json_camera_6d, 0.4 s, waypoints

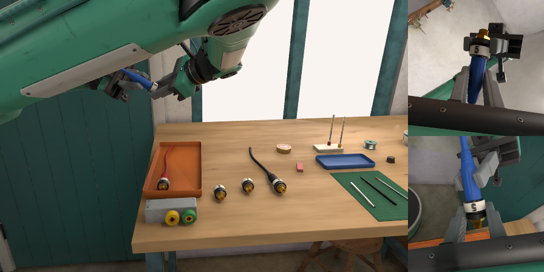R -123 -121 746, -80 25 55, 15 -80 58, 28. L -164 -142 731, 79 20 -57, 40 -89 24, 21. Camera 1208, -1 -93 -36
{"right": {"position": [-0.123, -0.121, 0.746], "rotation": [-0.584, -0.547, -0.599, 0.149, -0.798, 0.584], "gripper": 0.028}, "left": {"position": [-0.164, -0.142, 0.731], "rotation": [0.460, 0.420, 0.782, 0.397, -0.885, 0.242], "gripper": 0.021}}

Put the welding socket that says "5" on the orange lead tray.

{"right": {"position": [-0.123, -0.123, 0.746], "rotation": [-0.585, -0.548, -0.598, 0.150, -0.798, 0.584], "gripper": 0.000}, "left": {"position": [-0.163, -0.141, 0.731], "rotation": [0.558, 0.231, 0.797, 0.564, -0.810, -0.160], "gripper": 0.000}}
